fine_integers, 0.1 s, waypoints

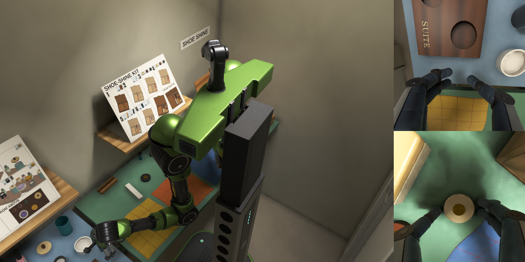R 381 -417 858, 5 -7 -100, -82 -57 0, 68, tips 0 -43 146, 12 42 147, -12 42 146. L 276 476 941, 0 5 -100, 99 -12 -1, 27, tips 0 23 145, 12 -21 146, -12 -22 147. Base. Camera -427 843 2240, 41 -64 -66, -84 -54 0
38112,-41741,85767,27470,-14310,1180,6781,0,-4293,14554,1152,4208,14656,-1152,4188,14637,27580,47635,94096,-23266,-20584,-463,2737,0,2293,14529,1152,-2119,14605,-1151,-2189,14663,0,0,0

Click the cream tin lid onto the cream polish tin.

38157,-41709,85732,27458,-14346,1211,5637,0,-3630,14556,1152,3557,14658,-1151,3742,14638,27556,47562,94140,-23416,-20402,-485,2665,0,2249,14517,1152,-2129,14599,-1152,-2116,14553,-14,52,6
